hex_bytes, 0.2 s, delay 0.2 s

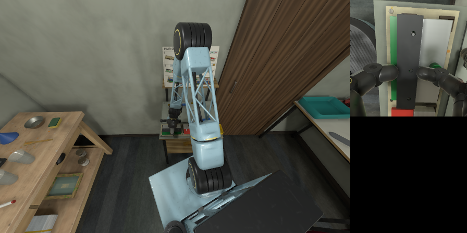R -34 890 563, -12 99 2, -3 -2 100, 28, tips 0 -28 158, 30 95 177, 0 23 160, -30 94 177. Camera 935, 0 78 63, 100 0 0

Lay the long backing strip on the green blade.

7F37FE80D7997F57F4E92800800800800800800800800800800800800
